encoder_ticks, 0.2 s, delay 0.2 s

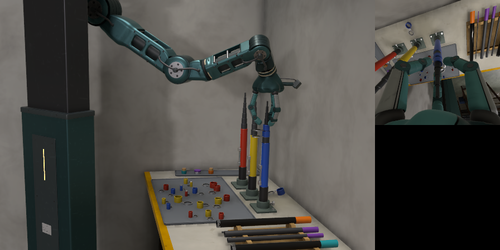R joints 73 51 63 39 -98 117, 310 -515 300, 0 0 -100, -100 -3 0, 29, tips 0 -23 153, 20 11 152, -20 11 153. Torso joints 734. Base. Camera -1062 -1232 548, 79 59 -17, 61 -80 1
2877,2626,2760,2489,929,3376,29,0,-23,153,20,11,152,-20,11,153,734,0,0,2048

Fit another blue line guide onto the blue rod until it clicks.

2878,2630,2763,2490,923,3381,12,0,-14,153,12,6,153,-12,7,153,734,0,0,2048
